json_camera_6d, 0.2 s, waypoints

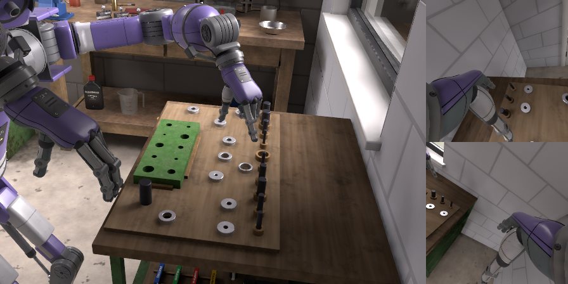R -194 49 611, -4 86 51, 97 15 -17, 96, tips 15 -12 123, 21 106 124, 4 106 125, -13 107 122. L 58 -36 992, -4 86 51, -60 -43 67, 71, tips 15 12 123, 15 -105 124, 6 -44 74, -10 -40 66. Base. Camera 690, 4 -86 -51
{"right": {"position": [-0.194, 0.049, 0.611], "rotation": [0.224, -0.493, 0.841, 0.974, 0.151, -0.171], "gripper": 0.096, "thumb": [0.015, -0.012, 0.123], "index": [0.021, 0.106, 0.124], "middle": [0.004, 0.106, 0.125], "ring": [-0.013, 0.107, 0.122]}, "left": {"position": [0.058, -0.036, 0.992], "rotation": [-0.795, 0.281, -0.537, -0.604, -0.434, 0.668], "gripper": 0.071, "thumb": [0.015, 0.012, 0.123], "index": [0.015, -0.105, 0.124], "middle": [0.006, -0.044, 0.074], "ring": [-0.010, -0.040, 0.066]}, "base": [0.000, 0.000, 0.000]}

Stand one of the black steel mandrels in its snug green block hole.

{"right": {"position": [-0.194, 0.050, 0.611], "rotation": [0.224, -0.494, 0.840, 0.974, 0.151, -0.170], "gripper": 0.096, "thumb": [0.015, -0.012, 0.123], "index": [0.021, 0.106, 0.124], "middle": [0.004, 0.106, 0.125], "ring": [-0.013, 0.107, 0.122]}, "left": {"position": [0.062, -0.030, 0.995], "rotation": [-0.795, 0.281, -0.537, -0.604, -0.434, 0.668], "gripper": 0.057, "thumb": [0.015, 0.000, 0.124], "index": [0.015, -0.094, 0.125], "middle": [0.006, -0.044, 0.074], "ring": [-0.010, -0.040, 0.067]}, "base": [0.000, 0.000, 0.000]}
